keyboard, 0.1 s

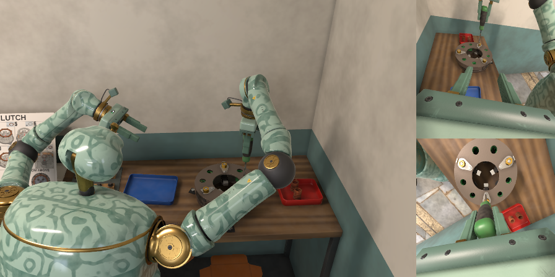R 138 721 1054, -3 100 1, 26 0 97, 29. L -216 706 1102, 88 42 -23, -26 0 -97, 52. Base. Camera 991, 1 55 84, 100 -2 0

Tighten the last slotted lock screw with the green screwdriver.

R> w1 x29
